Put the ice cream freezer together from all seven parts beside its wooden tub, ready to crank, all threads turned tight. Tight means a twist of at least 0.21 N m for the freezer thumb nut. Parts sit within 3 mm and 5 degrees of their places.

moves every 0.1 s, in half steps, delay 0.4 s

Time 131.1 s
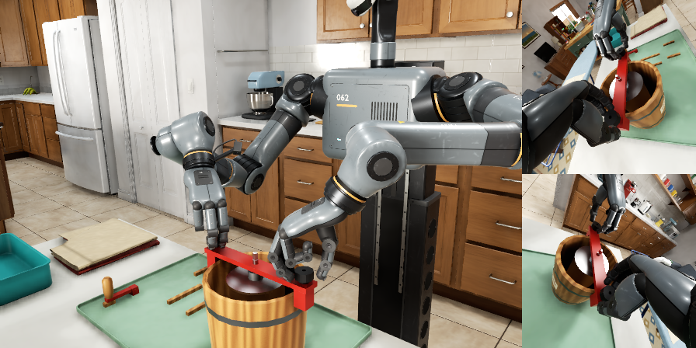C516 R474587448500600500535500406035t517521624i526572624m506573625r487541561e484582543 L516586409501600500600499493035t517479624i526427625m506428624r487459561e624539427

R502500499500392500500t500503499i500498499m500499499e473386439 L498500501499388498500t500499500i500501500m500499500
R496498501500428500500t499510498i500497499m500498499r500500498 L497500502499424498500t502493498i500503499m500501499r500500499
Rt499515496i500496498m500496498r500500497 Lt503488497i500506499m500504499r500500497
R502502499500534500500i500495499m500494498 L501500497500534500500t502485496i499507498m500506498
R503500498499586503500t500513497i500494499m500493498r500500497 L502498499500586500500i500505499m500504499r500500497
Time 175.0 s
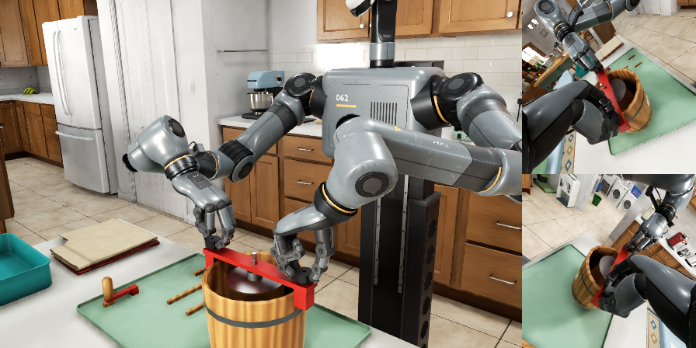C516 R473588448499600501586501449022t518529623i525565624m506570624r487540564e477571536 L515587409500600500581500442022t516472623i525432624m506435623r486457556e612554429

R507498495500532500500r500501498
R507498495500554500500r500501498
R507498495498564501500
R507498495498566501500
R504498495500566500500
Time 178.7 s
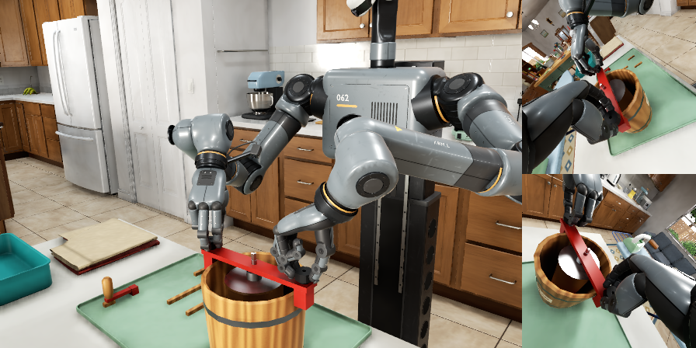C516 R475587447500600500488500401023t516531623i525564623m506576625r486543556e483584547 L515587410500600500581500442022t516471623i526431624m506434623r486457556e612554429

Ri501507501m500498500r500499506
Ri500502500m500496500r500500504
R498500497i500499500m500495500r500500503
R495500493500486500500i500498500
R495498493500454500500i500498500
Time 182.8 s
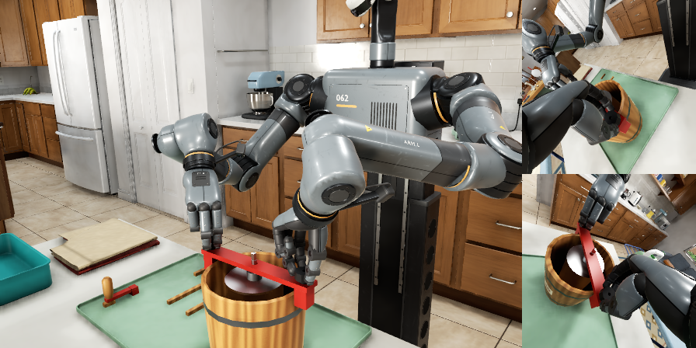C516 R473587446500600499514499401023t514526623i525563624m506566625r486543556e481581546 L515587410500600500543500410022t516472623i525432624m506435623r486457556e597550430

R500500500503520501500 L503500501500516500500
R498500501502518499500 L501500502500514500500
Rt510528490i499488496
L504500502500504500500
hold
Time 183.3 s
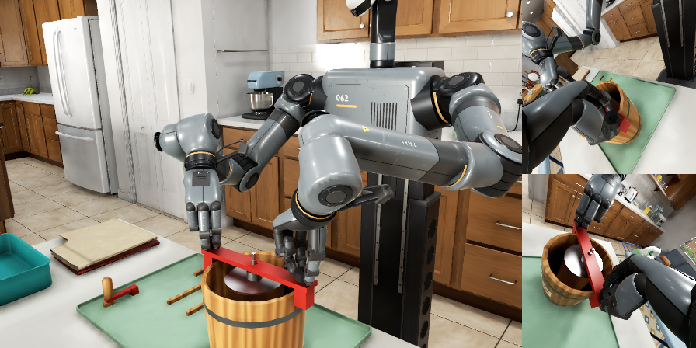C516 R473587446500600500507500400023t515526623i525563624m506566625r486543556e481581546 L515587410500600500538500408022t517472623i525432624m506435623r486457556e595550430

L503500501
hold
hold
Rt506516496i499494498m500491497 Lt499487496i499509498m500505498
Rt500501500i500499500m500499500 Lt500499500i500501500m500501500
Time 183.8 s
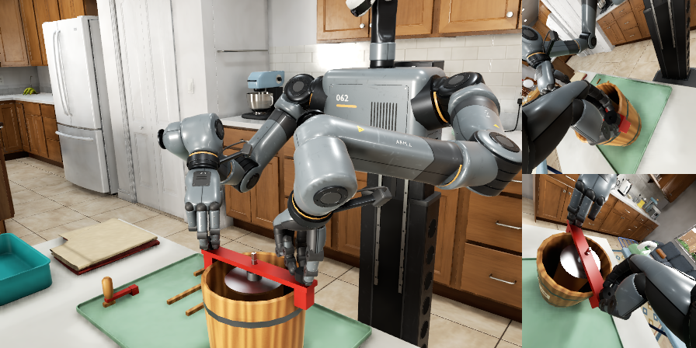C516 R473587446500600500500500400022t516526623i525563624m506566625r486543556e481582546 L515587410500600500533500406022t517472623i525432624m506435623r486457556e594549430

Rt500499500i500501500m500501500 Lt500501500i500499500m500499500
Rt500499500i500501500m500501500 Lt500501500i500498500m500498500
Rt501499500i500502500m500502500 Lt500501500i500498500m500498500
Rt501498500i500502500m500502500 Lt500502500i500498500m500498500
Rt501495500i501507500m500506500r500499503 Lt500503500i500497500m500497500
Rt500497500i501508500r500498506 Li500499500m500497500
Rm500503499r500497507 Lt500503500m500497500r500501503
R503498501i500502500r500499506 Lr500501505
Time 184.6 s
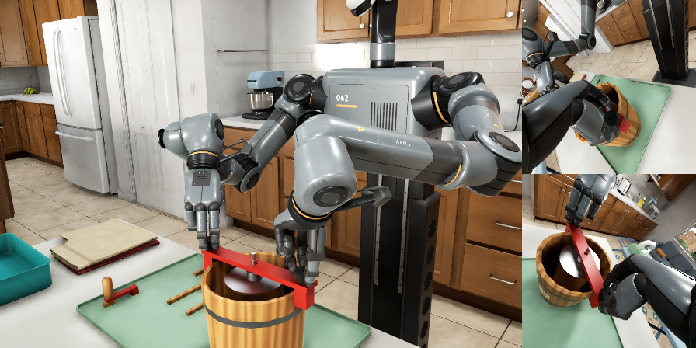C516 R473587446500600500500500400028t516523623i525566624m506569625r486543556e481581546 L515587410500600500532500405027t517475623i526429625m506432624r486457556e594549430

Rr500500504 Lm500498501r500501505
Lt500501501i500499500r500501505
Rr500500502 Lr500501505
Lm500499500r500501505
hold
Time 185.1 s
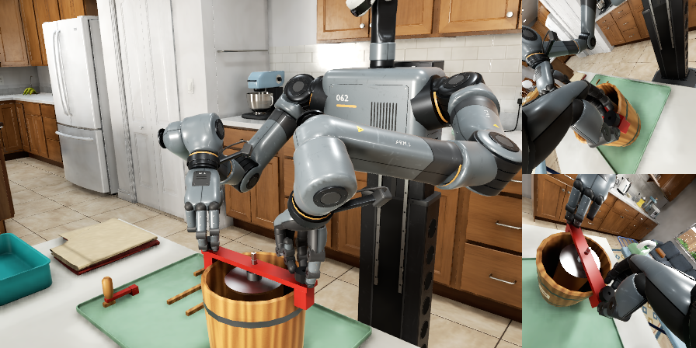C516 R473587446500600500499500400038t516520623i526574624m506573624r487540564e481581546 L515587410500600500532500405034t517478623i526428625m506428624r487458560e594549430

hold
R497472502t500499500i500501500m500502500 L503468498498498501500t500502500i500498500m500498500
R490448507498498501500t501500500i500500501m500501500 L513440494493494505500
R465462531498488504500 L541440479484476519500i500499500m500499500
R440488553497480507500i500499500 L572456463474458533500e656506487
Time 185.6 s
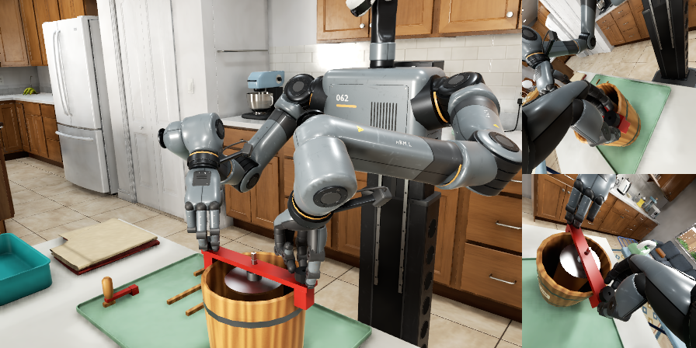C516 R473587446500600500499500400038t516520623i526574624m506573624r487540567e481581546 L515587410500600500532500405036t516479624i526427625m506427624r487460566e594549430

R425504568497474507500 L592460454467448540500e687506508
R416510575496472508500e485500552 L600462451463442542500
R414516573496474508500e487500548 L593468456465444541500
R423516565498476508500e487496538 L579472460467450537500e649470562
R425520561498476508500 L569476463468456531500e623460566
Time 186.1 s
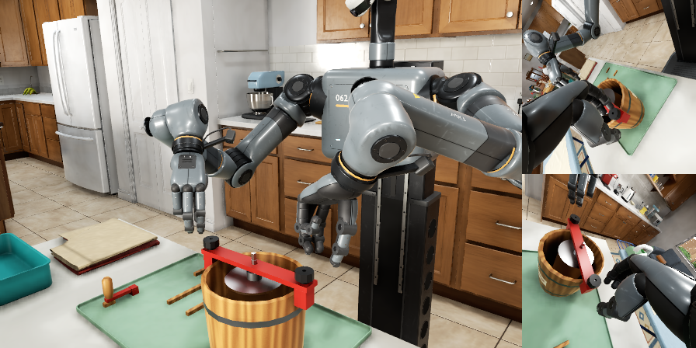C516 R463580454497600498510499401038t517519623i526573625m506574624r487540567e477579549 L525574403485597483553493415039t516481624i526425625m506425624r487460567e613548427

R424534562498474508500 L556482469474464525500e590472560
R423552565497470509500 L545488477482474520500
R430572560497468509500 L523494487491486511500
R439588552497468509500
R447598543497470509500
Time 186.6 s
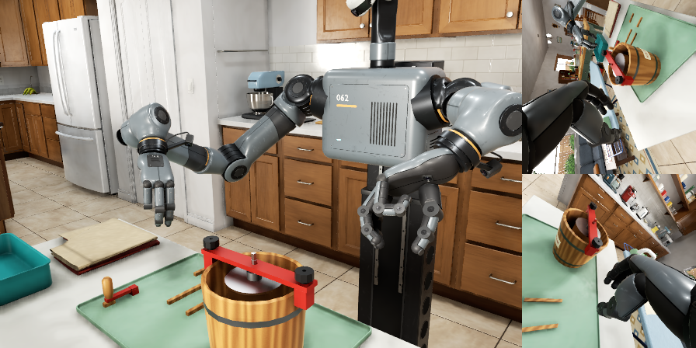C516 R441585472490599493535497406038t517520623i526573625m506574624r487540567e473578561 L548566391471577443587496451039t516481624i526425625m506425624r487460567e657543442

R456604538497472509500 L501502497
R460602537497472509500
R465592534497474509500
R471570525498480508500
R481544515499488506500
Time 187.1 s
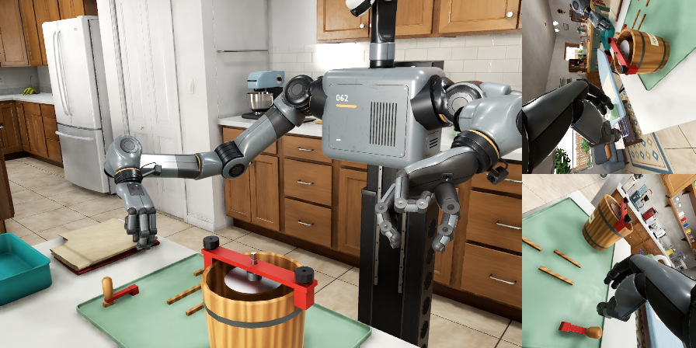C516 R423607487486598486561498421038t517520623i526573625m506574624r487540567e472578569 L551564389471571436591500459039t516481624i526425625m506425624r487460567e665542448

R493518507499494503500 L500500500
hold
R500498500
hold
hold
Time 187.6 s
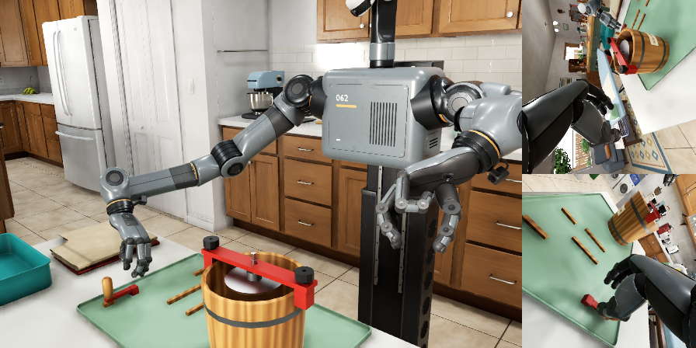C516 R415627493483597481574500433038t517520623i526573625m506574624r487540567e471576567 L551564389471571436591500459039t516481624i526425625m506425624r487460567e665542448

R497520502
R493540505
R495544503
R497538499t500502500i500497500m500498500
R498534501t500503500i500498500m500499500
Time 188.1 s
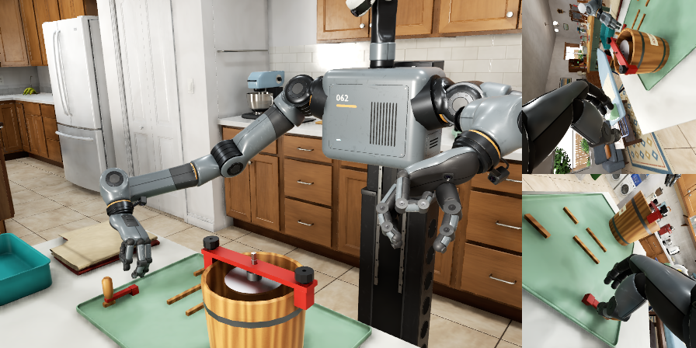C516 R415627493483597481575500434038t517520623i526573625m506574624r487540567e471576566 L551564389471571436591500459039t516481624i526425625m506425624r487460567e665542448

R498528501t500511498i500495499m500496499r500500498
R501516502t499500500i500499500m500500501r500501500
Rt500506499i500496500m500497500r500500499
R500500500t500497501i500501501m500499501r500500501
Rt500500501i500499500m500498500
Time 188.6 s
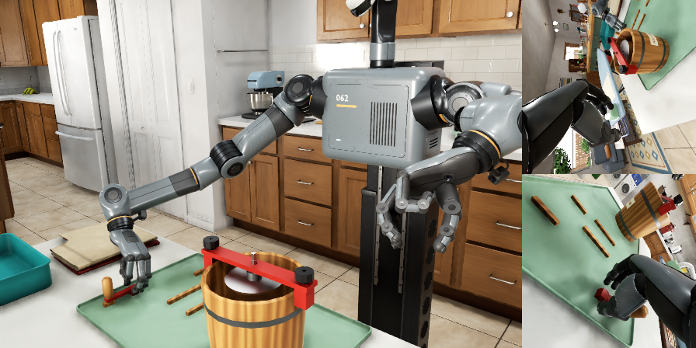C516 R414638494483597481575500434034t517522623i526571625m506573624r487540567e471576563 L551564389471571436591500459039t516481624i526425625m506425624r487460567e665542448

Rt500502501i500495500m500495500
Rt500504500m500495500
Rt500505500i500495500m500495500
Rt500505500i499495500m500495500
Rt500504500i500495500m500495500
Rt499500500m500495500
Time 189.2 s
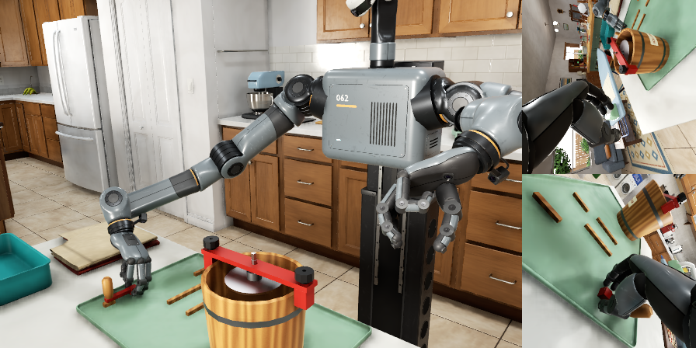C516 R414640494483597481575500434029t517525624i525569625m506570625r487540567e471576562 L552564389471571436591500459039t516481624i526425625m506425624r487460567e665542448

Rt500499500i500500499m500495500
Rt500502500i500498500m500499500
Rt502514496i499494498m500496498r500500499
Rt503524492i499488496m500492495r500500497
hold
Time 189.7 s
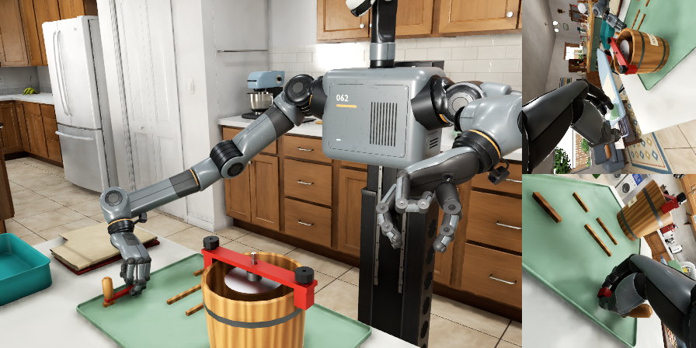C516 R414639494483597481575500434016t517530624i525562625m506562625r487540567e471576562 L552564389471571436591500459039t516481624i526425625m506425624r487460567e665542448

Ri499488496m500491496r500500497
Rt502521493r500500497
Rt503522492r500500497
Ri499487496r500500497
Rt503523492m500490496r500500497
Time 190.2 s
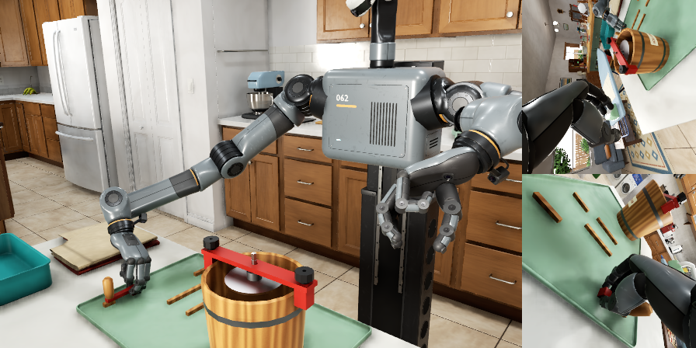C516 R414640494483597481575500434012t517532623i525560625m506560624r487540564e471576562 L551564389471571436591500459039t516481624i526425625m506425624r487460567e665542448

Rt503523492i499486495m500489495
Rt503524491r500501498
Rt504525491r500501498
hold
Rt504526490i499485494r500501499
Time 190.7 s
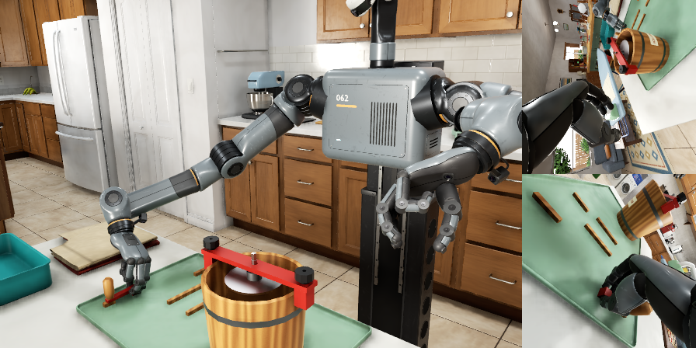C516 R414639494483597481575500434012t516532623i525560625m506560624r487540560e471576562 L551564389471571436591500459039t516481624i526425625m506425624r487460567e665542448

hold
Rt504527489m500488494r500501499
Rt505527489i499485494
Rt505528489
R500496500i499484494
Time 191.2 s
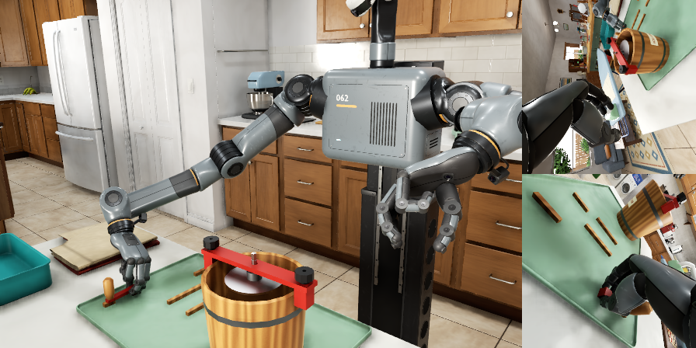C516 R414639494483597481575500434012t516532623i525560625m506560624r487542557e471576562 L551564389471571436591500459039t516481624i526425625m506425624r487460567e665542448

R500472500e506506508
R503444498e504506517
R515418487500502500500e505506521
R527404476
R536396468
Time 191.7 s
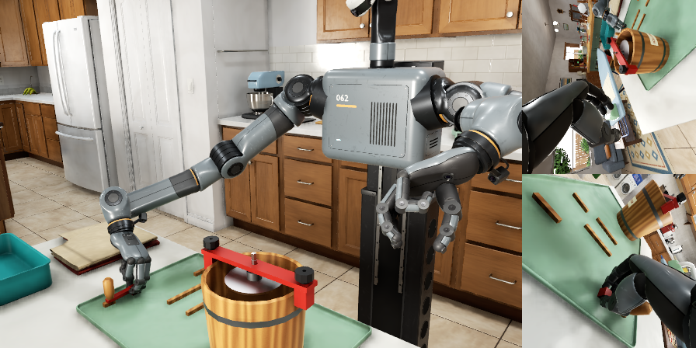C516 R414639494483597481575500434012t516532623i525560625m506560624r486543556e471576562 L551564389471571436591500459039t516481624i526425625m506425624r487460567e665542448

R543396463
R548396460
R548398460499502498500e497494488
R546400461e494492480
R549402459e492486474
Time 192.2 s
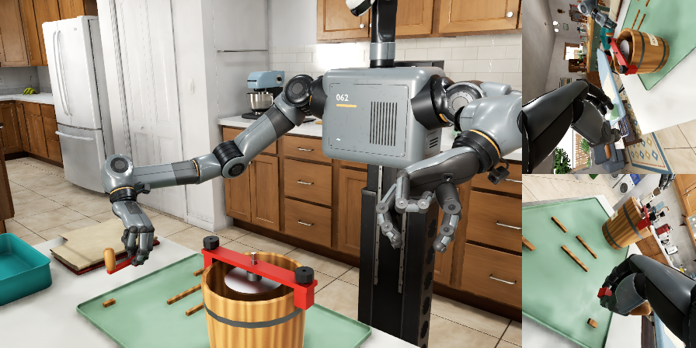C516 R419617490482597481574501433012t516532623i525560625m506560624r486543556e472577567 L551564389471571436591500459039t516481624i526425625m506425624r487460567e665542448

R558410450
R567424442
R578450434500502500500
R587470428
R590488426e520512452
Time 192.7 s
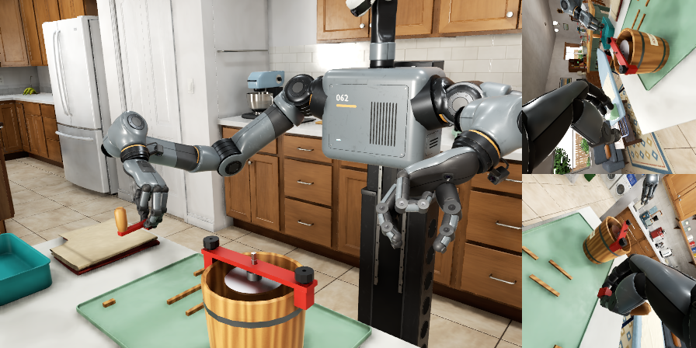C516 R434587477482597482573500432012t516532623i525560625m506560624r486543556e470574563 L551564389471571436591500459039t516481624i526425625m506425624r487460567e665542448

R589496425497502499500e525514449
R592500422e527508450
R592500425e525502449
R592502425e527500448
R590502426e529498446
